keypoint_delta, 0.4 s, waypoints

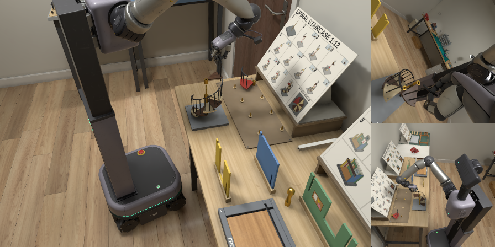R 92 605 1023, -19 98 11, -90 -13 -41, 0, tips 15 31 90, 16 43 91, 5 38 53, -9 36 46. Base. Camera 856, -3 67 74, 100 5 0

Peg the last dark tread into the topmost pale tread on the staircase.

R500512501500500500500500500t500504498i501496497m500500500r500500500 B500500500
